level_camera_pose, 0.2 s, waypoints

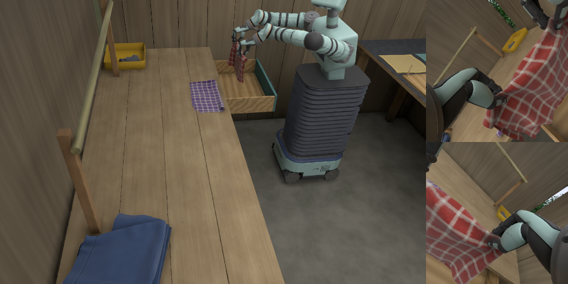R 167 862 1923, -26 97 -4, -96 -26 -7, 0, tips 11 27 104, 18 38 104, 4 40 106. L 190 862 1753, -25 97 -3, 96 25 -9, 0, tips 13 -29 105, 18 -42 105, 3 -40 105. Base. Camera 1893, 2 66 75, 100 -4 0
R542715731474597496404474493000t500500500i500500500m500500500 L547715688475597497596525491000t500500500i500500500m500500500 B500500500

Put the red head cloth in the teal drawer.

R541719735t507538479i496476484m501485490 L547719692475597497597525491000t505462477i497526484m501512493
